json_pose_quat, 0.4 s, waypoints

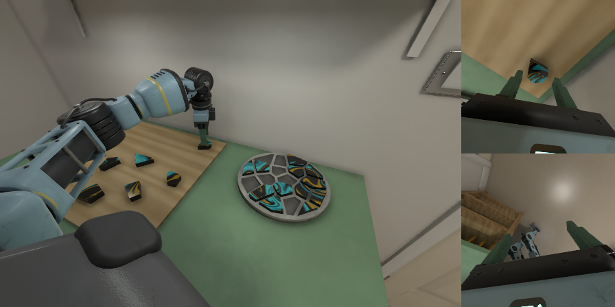R 307 -459 142, 0 0 -100, -50 -87 0, 110. L 582 502 54, 0 0 -100, 75 66 0, 60. Base. Head 40 38. Camera 205 56 422, 60 51 -61, 64 -77 0
{"right": {"position": [0.307, -0.459, 0.142], "rotation": [0.002, -0.966, 0.257, 0.002], "gripper": 0.110}, "left": {"position": [0.582, 0.502, 0.054], "rotation": [0.001, 0.410, 0.912, -0.001], "gripper": 0.060}, "base": [0.000, 0.000, 0.000], "head": [0.700, 0.662]}

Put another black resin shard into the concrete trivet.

{"left": {"position": [0.582, 0.502, 0.035], "rotation": [-0.001, 0.407, 0.914, 0.000]}}
